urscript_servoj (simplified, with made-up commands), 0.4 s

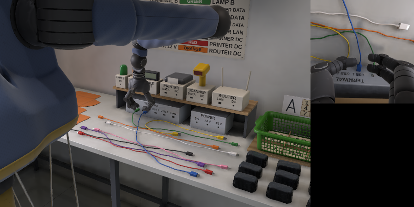R joints 86 28 -104 98 -69 -12 69, 782 -60 69, 13 6 -99, 0 100 6, 25, tips 0 -24 159, 15 23 160, -15 23 160. Torso joints 779. Base. Camera -550 -763 662, 85 39 -35, 42 -91 0
servoj([1.5069, 0.4818, -1.8182, 1.7133, -1.1988, -0.2038, 1.2094])
rq_move(213)
set_thumb([0.000, -0.024, 0.159])
set_index([0.015, 0.023, 0.160])
set_middle([-0.015, 0.023, 0.160])
set_torso([0.779])
set_base([0.000, 0.000, 0.0000])

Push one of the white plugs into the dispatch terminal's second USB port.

servoj([1.5070, 0.4886, -1.8161, 1.7436, -1.2053, -0.2091, 1.2228])
set_base([0.000, 0.000, -0.0005])
